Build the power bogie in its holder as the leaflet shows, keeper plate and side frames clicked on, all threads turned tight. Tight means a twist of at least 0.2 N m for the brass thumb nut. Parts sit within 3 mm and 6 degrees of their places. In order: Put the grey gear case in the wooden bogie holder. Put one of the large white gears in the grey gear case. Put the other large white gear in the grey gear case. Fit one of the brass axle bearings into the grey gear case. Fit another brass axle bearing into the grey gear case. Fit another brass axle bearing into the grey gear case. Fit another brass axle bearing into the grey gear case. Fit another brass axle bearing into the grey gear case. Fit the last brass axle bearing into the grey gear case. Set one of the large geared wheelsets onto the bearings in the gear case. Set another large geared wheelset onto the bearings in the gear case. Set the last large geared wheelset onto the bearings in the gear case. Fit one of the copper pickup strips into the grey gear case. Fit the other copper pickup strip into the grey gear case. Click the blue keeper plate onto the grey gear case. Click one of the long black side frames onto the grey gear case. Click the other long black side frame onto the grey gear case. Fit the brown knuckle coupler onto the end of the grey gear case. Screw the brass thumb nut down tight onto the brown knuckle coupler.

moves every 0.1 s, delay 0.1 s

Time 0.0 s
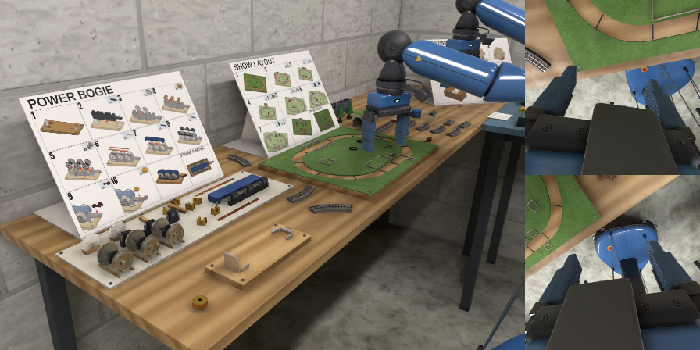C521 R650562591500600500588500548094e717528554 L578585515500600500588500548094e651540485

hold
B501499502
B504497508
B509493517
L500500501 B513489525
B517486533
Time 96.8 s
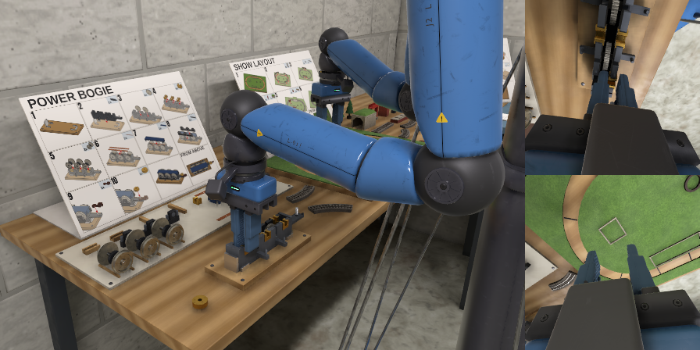C521 R550586551500600500588500547040e586548483 L496600425500600501578500438014e559546375

L500478500
L499480503500499500500
L497492506500496500500
L494499513500491500500
L490500520500486500500
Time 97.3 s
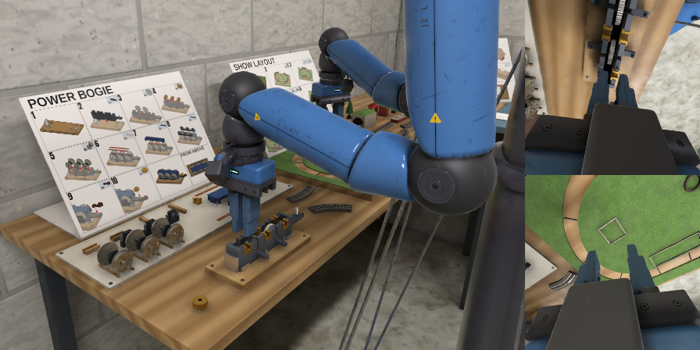C521 R550586551500600500588500547040e586548483 L495594427500600501581500441014e557547376

L486500529500481499500
L483500537500475499506
L480500543500471500500
L478499547500468500500
L477499549500467500500
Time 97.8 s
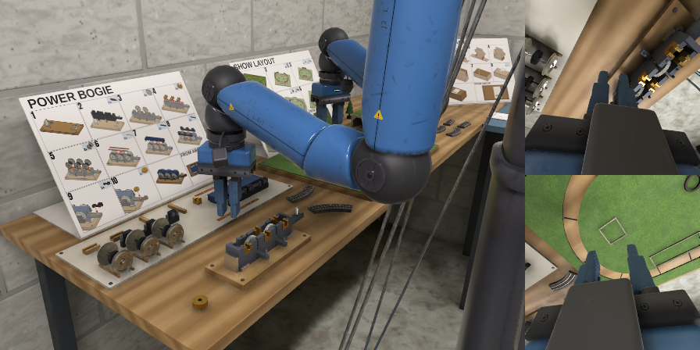C521 R550586551500600500588500547040e586548483 L485594449500600500599500489019e539548391

L477499550500467500500
L478499550500466500500
L478499549501466500500
L478499546501468501500
L480500543500471500500
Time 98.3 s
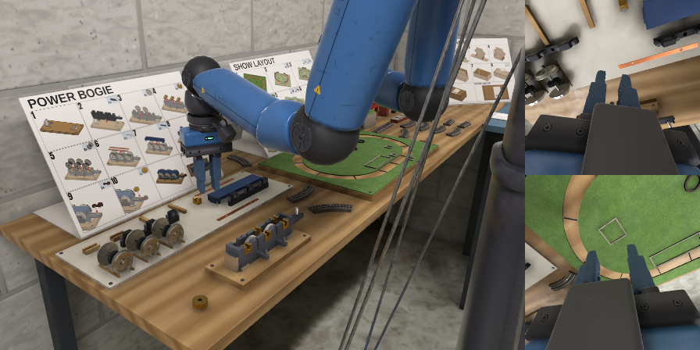C521 R550586551500600500588500547040e586548483 L474594474500600500590500545020e525544409

L483509536500475500500
L487521528501480501500
L491524519501486501500
L494519511501491500500
L497511505
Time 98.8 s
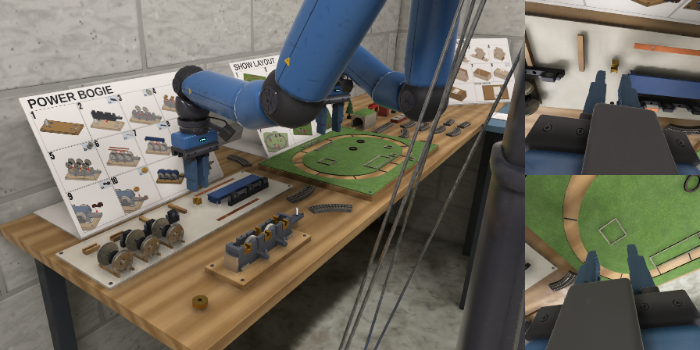C521 R550586551500600500588500547040e586548483 L467602490500600499566500575020e515535426

L499504502
L500501500
hold
hold
L500504500500499500500
L500509500
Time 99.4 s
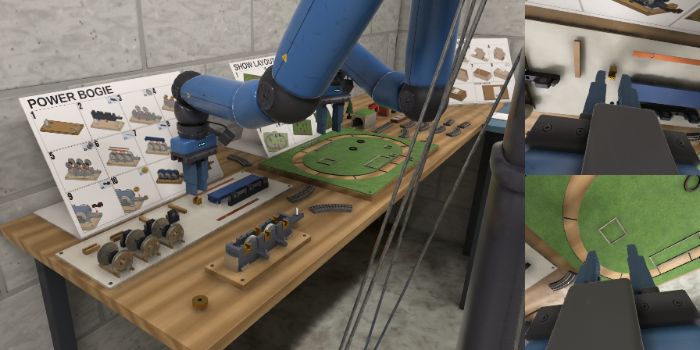C521 R550586551500600500588500547040e586548483 L467604491500600500565500576020e514533427

L500510500
L500509500500500500487
L500506500
hold
hold
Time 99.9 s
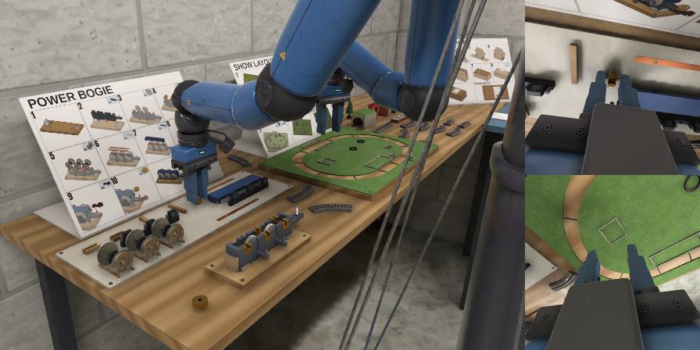C521 R550586551500600500588500547040e586548483 L467609491500600500564500577012e513533428

hold
hold
L500499500500500500496
L501490498500501500500
L502477494500504500500
L505465487500509500500
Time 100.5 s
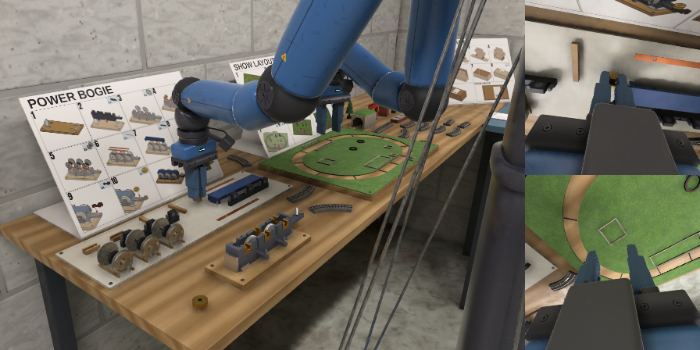C521 R550586551500600500588500547040e586548483 L467605490500600500565500576010e513533427

L509458480500514500500
L512468471499519500500
L515487464499525500500
L518499459499530500500
L519501455499532500500
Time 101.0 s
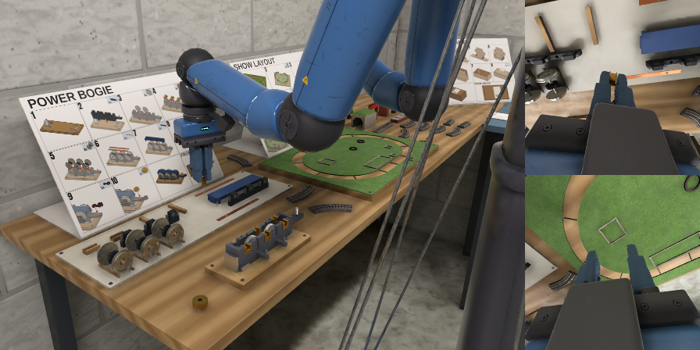C521 R550586551500600500588500547040e586548483 L473591476499600501588500548010e521541415

L519500453499533499500
L520500452500534499500
L520501452500534500500
L520501452499534500500
L519500456499532500500
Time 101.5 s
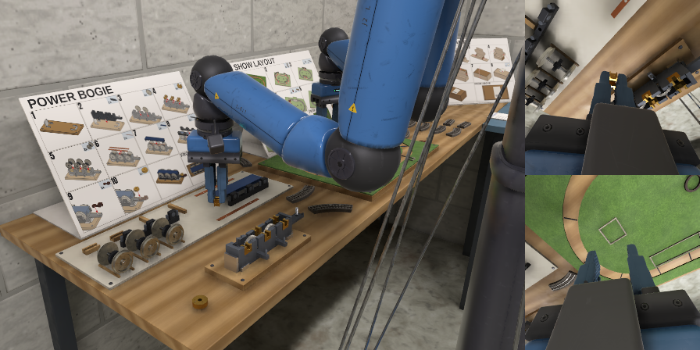C521 R550586551500600500588500547040e586548483 L484591447500600501598500480010e539548391

L517500459500529500500
L514502466500525500500
L512503473499520500500
L508507481499514500500
L505512488500509500500
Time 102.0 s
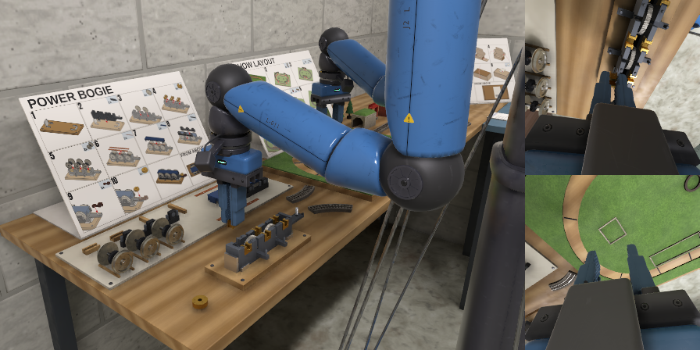C521 R550586551500600500588500547040e586548483 L491593430500600500581500441010e552548380

L502511494500504500500
hold
hold
hold
L501501500
L501502499
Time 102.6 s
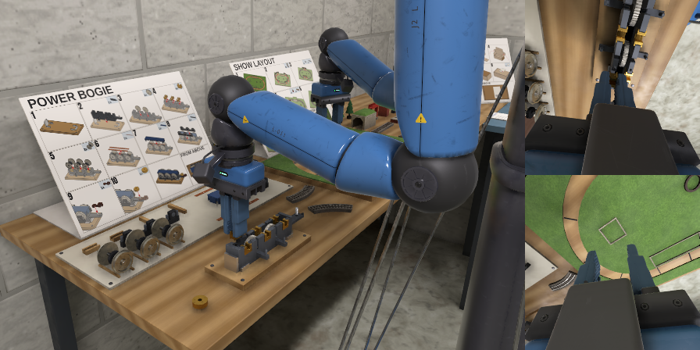C521 R550586551500600500588500547040e586548483 L492596428500600500578500438010e554547379

L500503499
L500504500
L500504500
L500504500
L500504500500500501500
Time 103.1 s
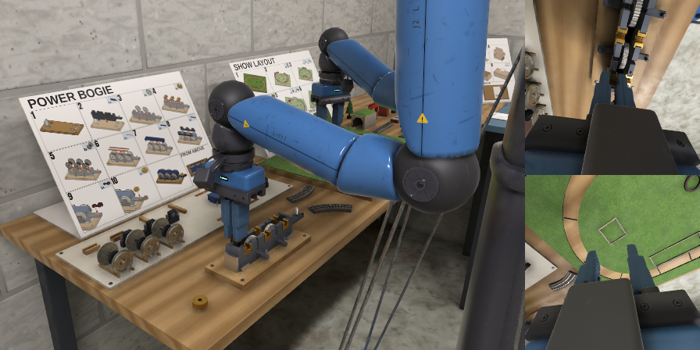C521 R550586551500600500588500547040e586548483 L492598428500600500578500438010e554547379

L500504500
L500503500
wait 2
L500499500500500500510
L500499500500500500504
hold
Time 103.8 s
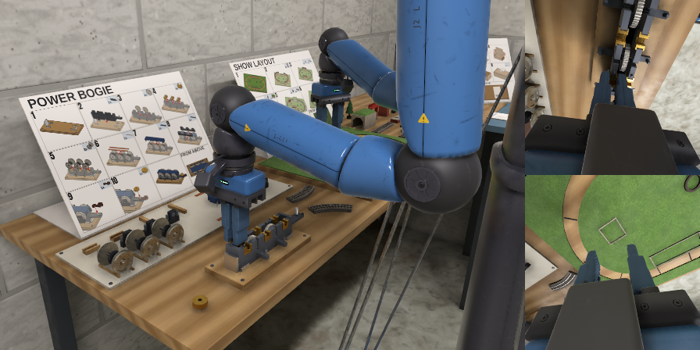C521 R550586551500600500588500547040e586548483 L492599428499600500578501438010e554547378

hold
hold
L500494500
L500485500
L498486501
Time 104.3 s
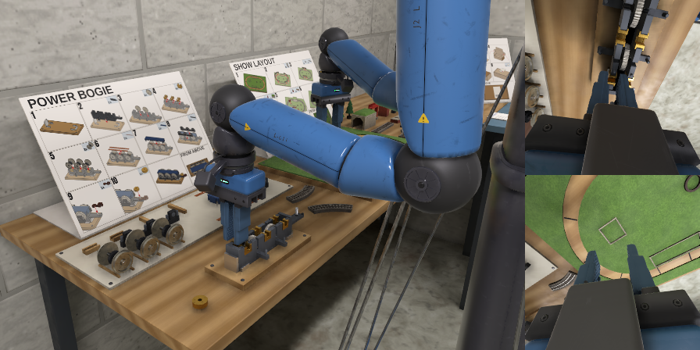C521 R550586551500600500588500547040e586548483 L492598428499600500578501438014e554547378

L494494504500500500540
L486499508500500500540
L478500513499500500540
L469500518499500499540
L461500523500500499540
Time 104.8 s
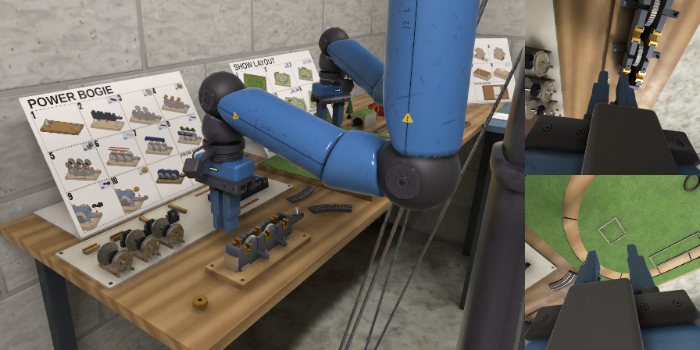C521 R550586551500600500588500547040e586548483 L486595432499600500578500438014e548548383

L457500525501500500539
L457499525
L463499522
L470499518
L479502512
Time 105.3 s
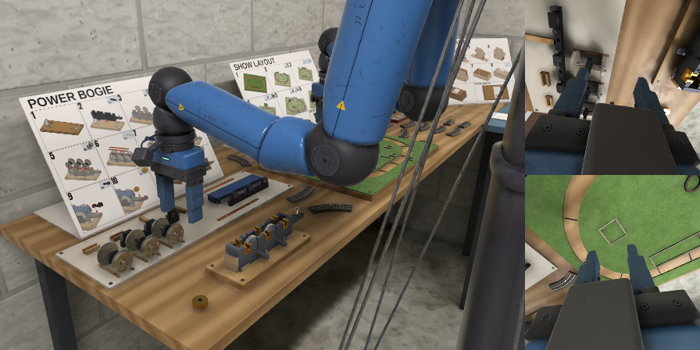C521 R550586551500600500588500547040e586548483 L464595445501600500578500438064e528546398

L487506507
L494506504
hold
L500500500
hold
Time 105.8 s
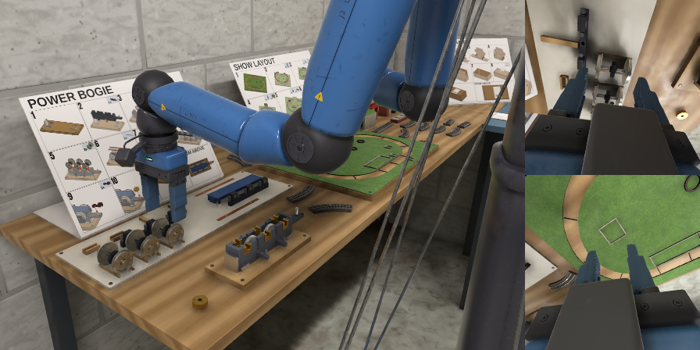C521 R550586551500600500588500547040e586548483 L457597449500600500578500438064e522544402

hold
L501504499
L501510499
L500513499
L500513499
L500510500
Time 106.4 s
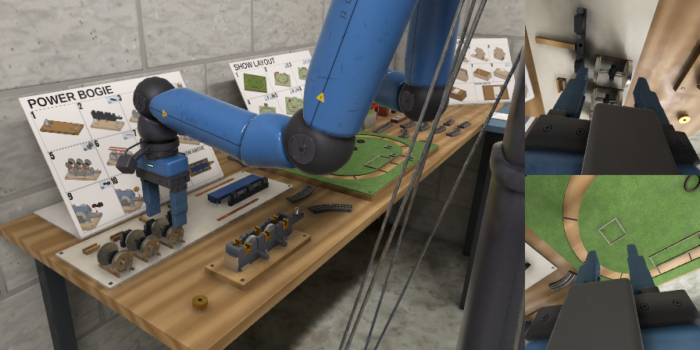C521 R550586551500600500588500547040e586548483 L457601449500600500578500438064e522545402

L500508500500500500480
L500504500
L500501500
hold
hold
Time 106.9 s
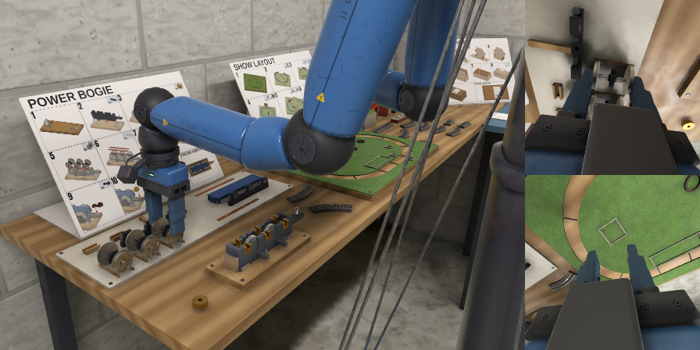C521 R550586551500600500588500547040e586548483 L457604449500600500578500438051e522545402

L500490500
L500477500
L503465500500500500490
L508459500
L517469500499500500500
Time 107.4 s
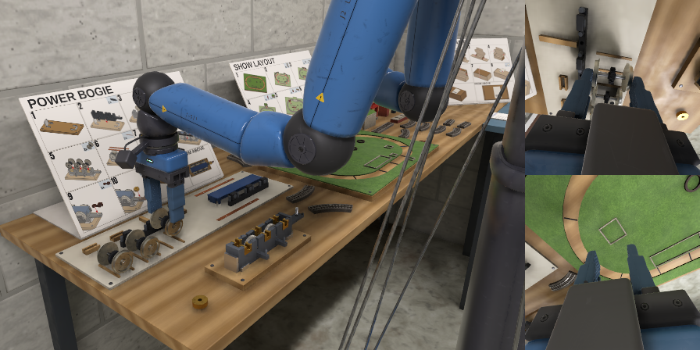C521 R550586551500600500588500547040e586548483 L458595449500600501578500438052e523545402

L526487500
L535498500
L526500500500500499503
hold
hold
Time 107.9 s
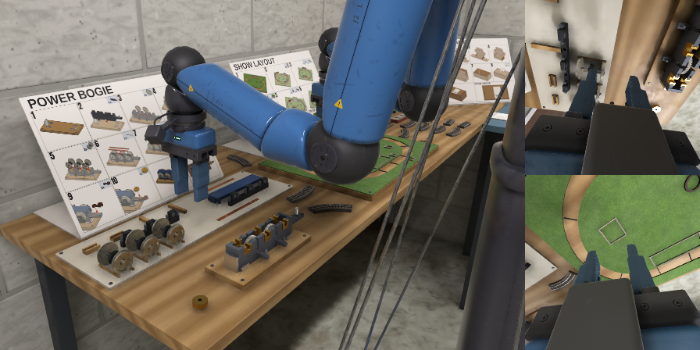C521 R550586551500600500588500547040e586548483 L471587449500600500578500438041e530547398

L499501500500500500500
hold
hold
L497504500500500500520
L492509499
